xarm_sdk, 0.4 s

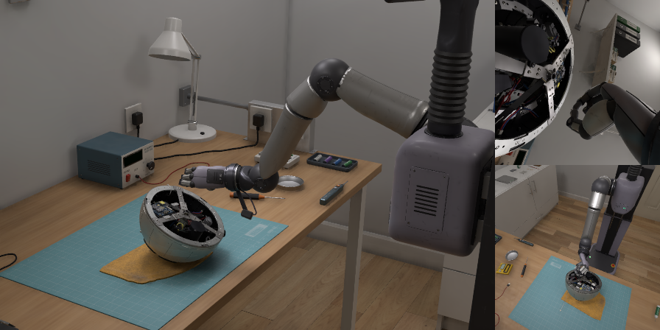R 673 -92 931, 86 -34 -39, 47 82 32, 0, tips 15 32 90, 16 45 92, 5 36 59, -8 35 53. Camera -300 1353 1643, 46 -82 -36, -87 -50 2
arm.set_servo_cartesian([673.4, -91.5, 930.8, 141.2, 59.6, 115.6])
arm.set_gripper_position(0)
arm.move_thumb(14.9, 32.1, 90.3)
arm.move_index(15.6, 44.9, 92.2)
arm.move_middle(5.5, 36.4, 59.4)
arm.move_ring(-8.3, 34.6, 52.6)

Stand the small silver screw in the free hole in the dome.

arm.set_servo_cartesian([690.3, -90.8, 901.5, 146.2, 56.2, 121.4])
arm.move_thumb(15.3, 33.9, 89.4)
arm.move_index(15.6, 43.2, 90.8)
arm.move_middle(5.4, 36.3, 60.1)
arm.move_ring(-8.3, 34.7, 52.7)
